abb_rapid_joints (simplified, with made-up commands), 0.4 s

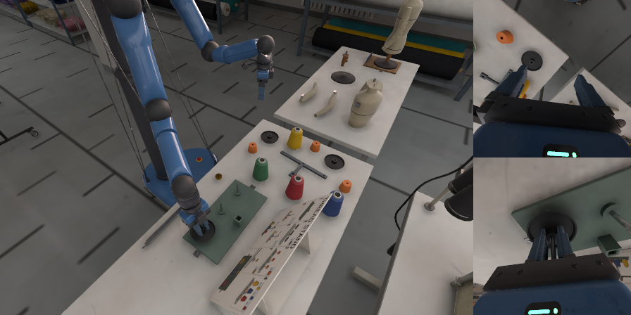R joints 57 22 60 5 -70 -23, 382 -648 43, 19 -13 -97, 58 81 1, 21. L joints -24 26 89 0 -115 24, 532 11 229, 0 0 -100, 0 100 0, 94. Torso joints 759. Base. Camera 585 -1036 884, -12 67 -74, 99 16 -1
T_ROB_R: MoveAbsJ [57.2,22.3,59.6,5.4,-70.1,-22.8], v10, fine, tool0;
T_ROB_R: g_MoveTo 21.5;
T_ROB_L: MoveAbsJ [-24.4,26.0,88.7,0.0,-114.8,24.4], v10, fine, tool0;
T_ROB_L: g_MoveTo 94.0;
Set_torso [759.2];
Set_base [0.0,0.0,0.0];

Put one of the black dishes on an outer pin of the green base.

T_ROB_R: MoveAbsJ [57.2,22.4,59.3,5.4,-69.6,-22.9], v10, fine, tool0;
T_ROB_R: g_MoveTo 40.5;
T_ROB_L: MoveAbsJ [-24.4,26.1,88.6,0.0,-114.7,24.4], v10, fine, tool0;
Set_base [-0.1,-0.1,0.0];
